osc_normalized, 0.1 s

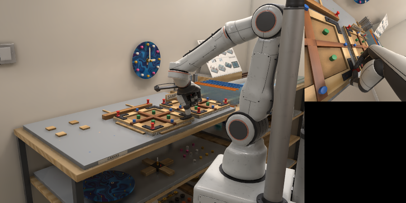R 372 -242 886, -21 -18 -96, 36 -93 9, 0, tips 23 52 154, 26 79 156, 9 64 89, -15 61 79, -31 60 72. Base. Camera -116 979 1312, 48 -84 -26, -87 -49 -1

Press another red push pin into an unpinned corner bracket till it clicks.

[0.010, 0.001, 0.018, 0.000, 0.000, 0.000, 0.99, 0.000, 0.000, 0.000, 0.000, 0.000, 0.000, 0.000, 0.000, 0.000, 0.000, 0.000, 0.000, 0.000, 0.000, 0.000, 0.000, 0.000, 0.000]
